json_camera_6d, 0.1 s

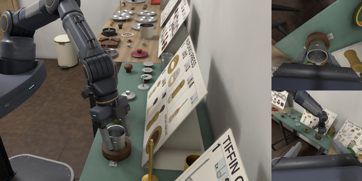R -378 -46 638, 87 28 40, 38 11 -92, 110. L -52 145 759, 22 92 32, 66 -38 65, 68. Base. Camera 567, 0 -86 -51
{"right": {"position": [-0.378, -0.046, 0.638], "rotation": [0.299, -0.954, 0.010, 0.384, 0.111, -0.917], "gripper": 0.110}, "left": {"position": [-0.052, 0.145, 0.759], "rotation": [-0.720, -0.072, 0.691, 0.660, -0.381, 0.648], "gripper": 0.068}, "base": [0.000, 0.000, 0.000]}

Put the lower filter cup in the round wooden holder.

{"right": {"position": [-0.378, -0.046, 0.638], "rotation": [0.298, -0.954, 0.012, 0.384, 0.109, -0.917], "gripper": 0.110}, "left": {"position": [-0.052, 0.145, 0.759], "rotation": [-0.720, -0.072, 0.690, 0.660, -0.380, 0.648], "gripper": 0.082}, "base": [0.000, 0.000, -0.001]}
